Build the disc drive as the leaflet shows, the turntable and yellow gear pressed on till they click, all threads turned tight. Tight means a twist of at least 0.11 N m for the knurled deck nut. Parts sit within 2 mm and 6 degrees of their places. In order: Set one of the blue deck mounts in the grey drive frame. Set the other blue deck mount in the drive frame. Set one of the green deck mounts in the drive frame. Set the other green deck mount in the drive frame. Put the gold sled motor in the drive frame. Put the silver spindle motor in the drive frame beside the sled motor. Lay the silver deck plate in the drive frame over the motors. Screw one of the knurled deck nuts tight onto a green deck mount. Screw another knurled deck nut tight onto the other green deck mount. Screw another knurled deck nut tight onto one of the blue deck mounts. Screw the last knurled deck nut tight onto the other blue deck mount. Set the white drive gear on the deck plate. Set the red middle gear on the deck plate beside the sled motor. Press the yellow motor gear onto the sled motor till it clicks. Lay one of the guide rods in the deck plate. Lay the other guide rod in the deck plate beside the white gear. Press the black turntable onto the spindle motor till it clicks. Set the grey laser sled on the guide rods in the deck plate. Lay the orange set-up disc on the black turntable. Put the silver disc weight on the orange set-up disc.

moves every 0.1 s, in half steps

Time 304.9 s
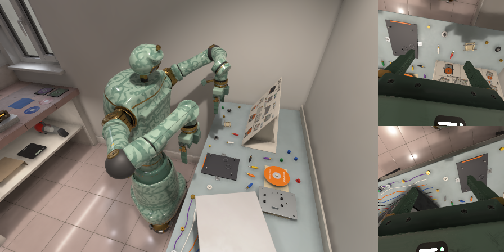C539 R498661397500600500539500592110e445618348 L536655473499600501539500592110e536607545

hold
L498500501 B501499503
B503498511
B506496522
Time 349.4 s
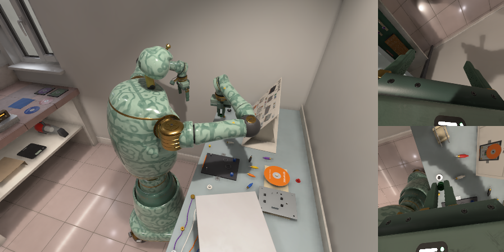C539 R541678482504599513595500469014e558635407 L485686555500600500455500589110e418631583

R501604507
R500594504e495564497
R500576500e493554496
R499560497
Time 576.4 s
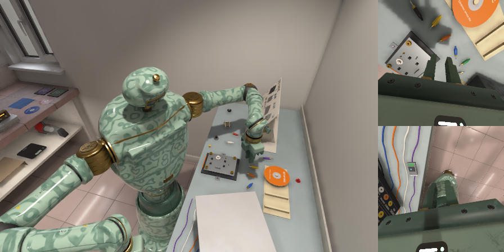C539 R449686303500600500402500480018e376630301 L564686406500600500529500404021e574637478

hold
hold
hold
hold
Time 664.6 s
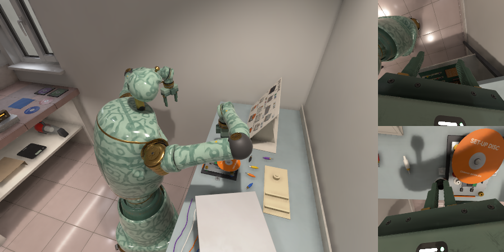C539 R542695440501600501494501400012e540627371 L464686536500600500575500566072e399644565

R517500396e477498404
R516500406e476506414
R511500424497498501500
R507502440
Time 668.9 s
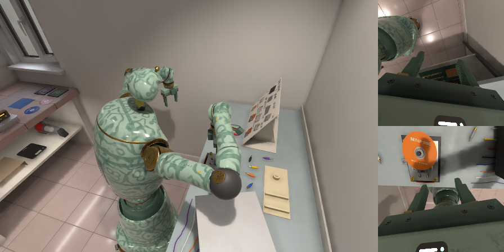C539 R528670405500600500495500400059e523626334 L464686536500600500575500566072e399644565

R498500499
hold
hold
hold
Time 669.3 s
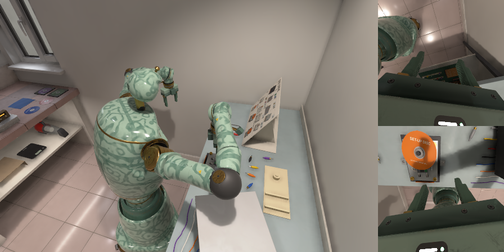C539 R528670405500600500495500400059e523626334 L464686536500600500575500566072e399644565

hold
hold
hold
hold
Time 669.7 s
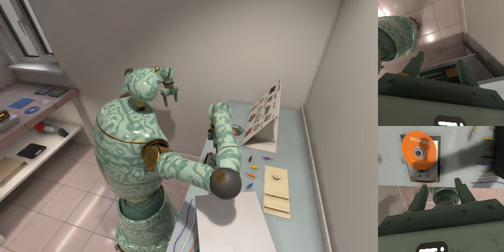C539 R528670405500600500495500400059e523626334 L464686536500600500575500566072e399644565

done
